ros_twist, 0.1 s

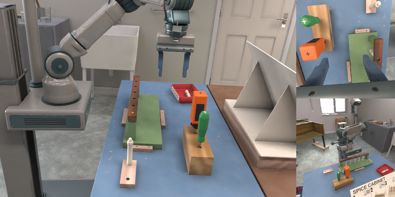R 473 -289 290, 0 0 -100, -100 9 0, 66. Base. Camera 310 -1101 563, 10 91 -41, 99 -9 5

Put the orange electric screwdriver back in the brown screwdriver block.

finished: true
